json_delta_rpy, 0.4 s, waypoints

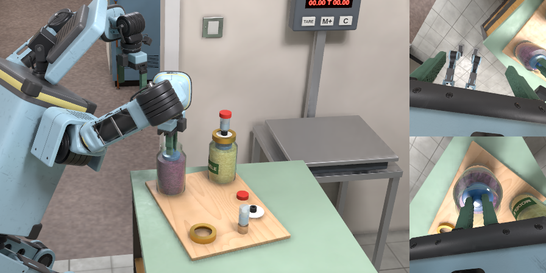R 408 -290 165, 0 0 -100, 90 44 0, 17. L 428 -54 304, 0 0 -100, 0 -100 0, 110. Base. Camera -682 -1596 1103, 61 64 -46, 74 -67 4

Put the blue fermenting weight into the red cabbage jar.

{"right": {"position": {"x": 0.0, "y": 0.0, "z": 14.0}, "grip": 0.24}, "left": {"position": {"x": 0.1, "y": -0.1, "z": 0.0}}}
